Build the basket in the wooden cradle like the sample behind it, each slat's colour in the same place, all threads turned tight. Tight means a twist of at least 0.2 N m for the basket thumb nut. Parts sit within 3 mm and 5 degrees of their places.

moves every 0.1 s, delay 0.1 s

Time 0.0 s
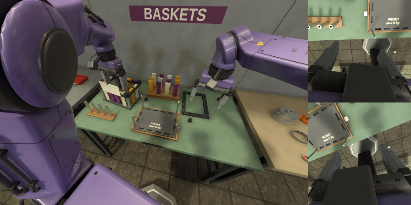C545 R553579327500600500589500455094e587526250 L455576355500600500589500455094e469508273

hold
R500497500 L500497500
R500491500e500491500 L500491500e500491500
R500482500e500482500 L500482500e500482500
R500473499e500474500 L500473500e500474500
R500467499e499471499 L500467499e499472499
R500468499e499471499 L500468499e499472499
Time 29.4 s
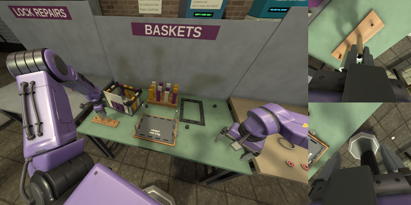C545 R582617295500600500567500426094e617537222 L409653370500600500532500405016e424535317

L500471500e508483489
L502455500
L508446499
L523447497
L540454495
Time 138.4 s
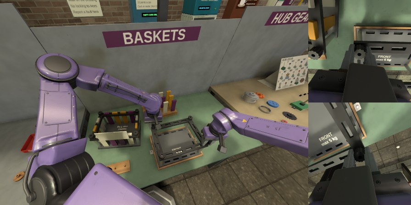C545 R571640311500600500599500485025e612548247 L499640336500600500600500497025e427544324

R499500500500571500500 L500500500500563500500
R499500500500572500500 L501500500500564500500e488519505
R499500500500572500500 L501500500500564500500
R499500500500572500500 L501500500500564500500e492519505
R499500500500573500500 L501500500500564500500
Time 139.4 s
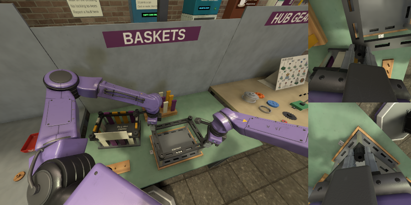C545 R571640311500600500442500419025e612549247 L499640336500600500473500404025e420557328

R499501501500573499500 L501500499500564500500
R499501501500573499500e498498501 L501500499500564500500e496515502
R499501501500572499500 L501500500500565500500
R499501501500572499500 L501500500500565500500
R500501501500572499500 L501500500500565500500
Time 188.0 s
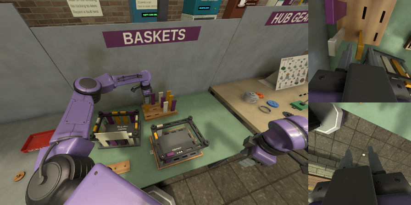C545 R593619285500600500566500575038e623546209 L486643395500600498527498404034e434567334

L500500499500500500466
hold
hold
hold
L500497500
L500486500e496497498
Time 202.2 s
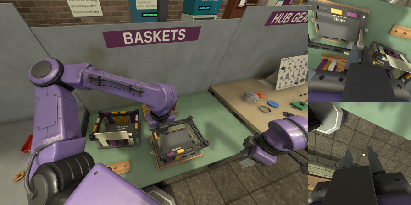C545 R593619285500600500566500575038e623546209 L507606307504600501404504473013e423545324

L499511500
hold
hold
hold
hold
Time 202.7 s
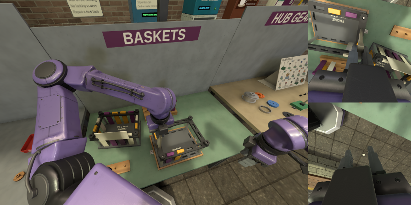C545 R593619285500600500566500575038e623546209 L507610307503600500404503473013e423547325

L500510500
L500522500e505511506
L500538500e507518510
L500549500e509523512
L500554500500500500500e509525513
L500553499e510525512
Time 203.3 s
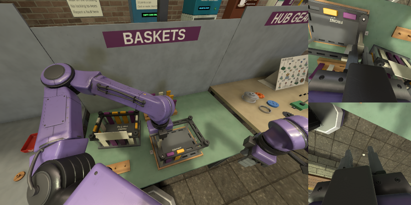C545 R593619285500600500566500575038e623546209 L507623308503600500404503473013e426553328

L500545499e509521509
L499536499e506518507
L499527500
L500521500
L500513500
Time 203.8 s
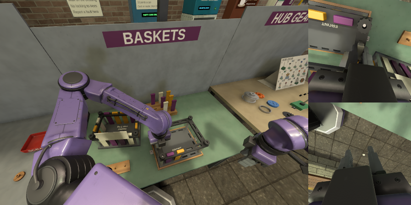C545 R593619285500600500566500575038e623546209 L507640307503600501404503473013e429561331

hold
hold
hold
L500501500500500500517
hold
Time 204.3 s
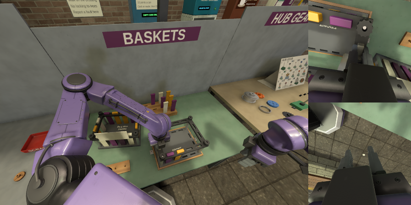C545 R593619285500600500566500575038e623546209 L507642307503600501404503473015e429561332

hold
hold
L500498500
L500490500
L500479500
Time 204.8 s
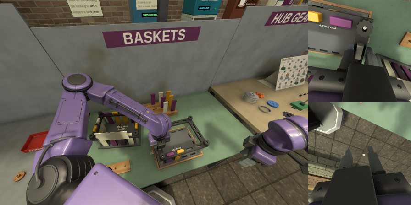C545 R593619285500600500566500575038e623546209 L507642307503600501404503473030e429561332

L500467500
L500459499e492482492
L500461499
L500467499
L500480500
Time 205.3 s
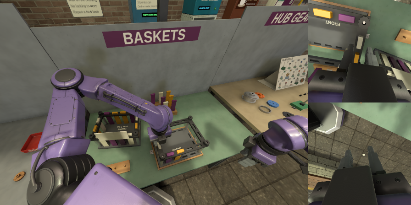C545 R593619285500600500566500575038e623546209 L507627307503600501404503473030e426554329

hold
hold
hold
hold
B501500495
B506500482
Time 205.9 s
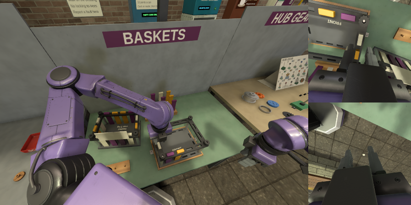C545 R593619285500600500566500575038e624546209 L507625307503600501404503473030e426553328

B512500463
R502501500 L502500501 B517499446
B519499437
B519499438
B517499447
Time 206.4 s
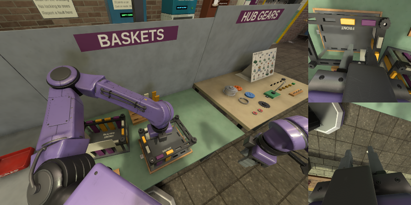C545 R593619285500600499566500575038e623546210 L507625307503600500404503473030e423553325

B513499460
B507500479
R498499500
R498499501
hold
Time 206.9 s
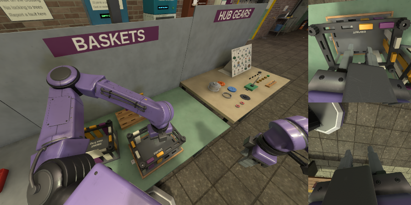C545 R593619285500600500566500575038e623546209 L507625307503600501404503473030e426553328

L499500500
hold
hold
hold
hold
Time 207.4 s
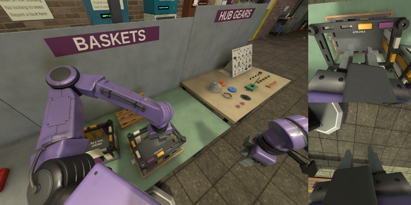C545 R593619285500600500566500575038e623546209 L507625307503600501404503473030e426553328

L497501513500496500504
L494503526500492500500
L492504536500485500500
L491504538500480500500
L492504537500477500500
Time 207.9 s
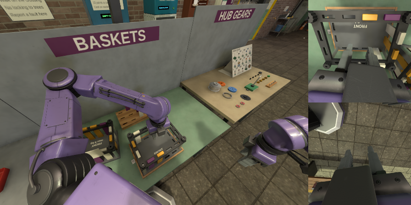C545 R593619285500600500566500575038e623546209 L505626317503600501408503460034e421555327

L492504535500476501500
L493503534500475501500e494505499
L493503534500475501500
L492504534500475500500
L492504535500475500500
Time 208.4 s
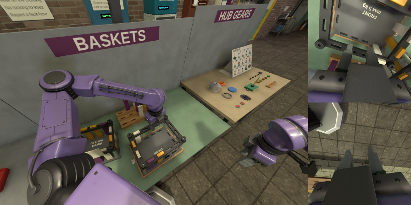C545 R593619285500600500566500575038e623546209 L502627331502600501428502431034e419556326

L492503534500475500500
L493503534500475501500
L493503534500475501500
L493504534500475501500
L492504534500476500500
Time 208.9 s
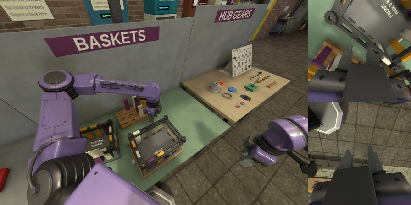C545 R593619285500600500566500575038e623546209 L499629346501600501457501410034e419556326

L492504534500476500500e502503502
L492503534500476500500e503503502
L493503534500475500500e505503503
L493503534500475500500
L493504534500475500500
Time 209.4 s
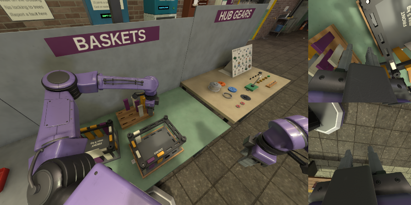C545 R593619285500600500566500575038e623546209 L496630360500600500491500400034e420556327

L492504534500475500500
L492504534500475500500
L492503534500475500500
L493503534500475500500
L493503535500476500500
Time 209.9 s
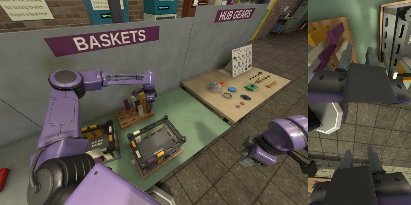C545 R593619285500600500566500575038e623546209 L493632374500600500527500404034e425556329

L493504537500477500500e514506506
L492504538501481500500
L492504536501486500500
L494503526
hold
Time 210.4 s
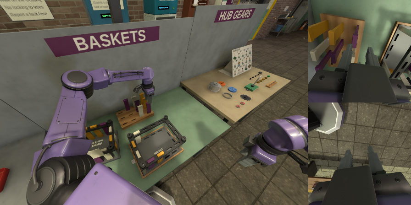C545 R593619285500600500566500575038e623546209 L490633389500600500550500414034e431559331

L499500504500499500500
hold
hold
L500500500
L500506501
L501516501498500499500
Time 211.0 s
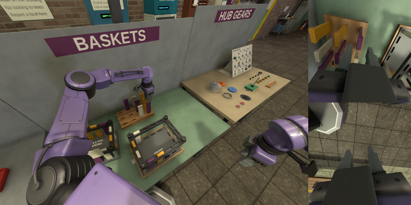C545 R593619285500600500566500575038e623546209 L490634390500600500551500414034e432559332

L501524501
L501527500498500499500
L501522500499500499500
hold
L500505500
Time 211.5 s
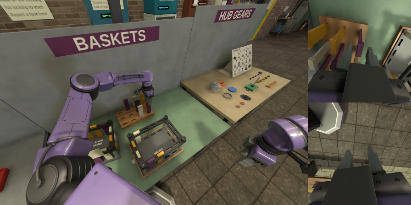C545 R593619285500600500566500575038e623546209 L490642390501600497551497414034e434563333

hold
hold
hold
L500500500500500500466
hold
